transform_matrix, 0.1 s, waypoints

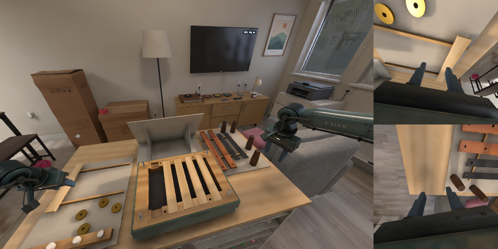R 522 -378 190, 8 -12 -99, 87 50 1, 50. L 428 514 97, 41 9 -91, -23 97 -1, 48. Base. Camera 119 1 584, 86 1 -52, 1 -100 0
right matrix: -0.493 0.866 0.085 0.522 0.857 0.500 -0.120 -0.378 -0.146 0.013 -0.989 0.190; gripper: 0.050
left matrix: -0.883 -0.227 0.411 0.428 -0.209 0.974 0.089 0.514 -0.421 -0.008 -0.907 0.097; gripper: 0.048
base: 0.000 0.000 0.000

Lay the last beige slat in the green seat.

right matrix: -0.497 0.863 0.085 0.522 0.855 0.505 -0.120 -0.378 -0.147 0.013 -0.989 0.191
left matrix: -0.894 -0.235 0.381 0.427 -0.216 0.972 0.093 0.561 -0.392 0.000 -0.920 0.089
